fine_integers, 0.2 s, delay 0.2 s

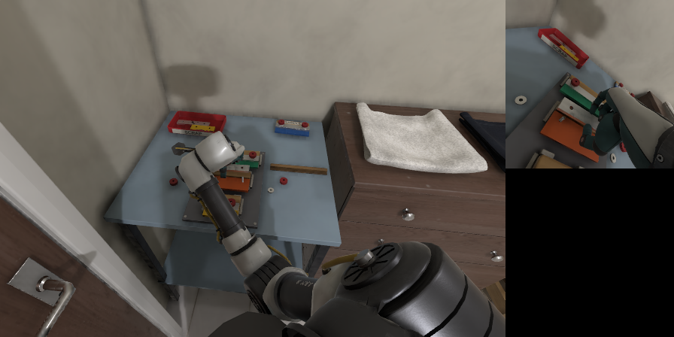R 521 -333 73, 7 -8 -99, 69 -72 11, 12, tips 18 28 107, 19 64 109, 6 45 63, -10 42 56, -22 42 51. Base. Head -39 44. Camera 70 -56 611, 53 -45 -72, -63 -77 2
52116,-33307,7280,28226,11358,577,1188,1755,2760,10709,1861,6408,10851,645,4488,6268,-1036,4242,5603,-2178,4156,5087,0,0,0,-6883,7714

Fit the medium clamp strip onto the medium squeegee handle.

51410,-32909,5500,28204,11139,641,0,1808,3500,10359,1938,5467,10375,647,4492,6262,-1058,4266,5570,-2138,4154,5087,-4,7,-5,-6862,7719
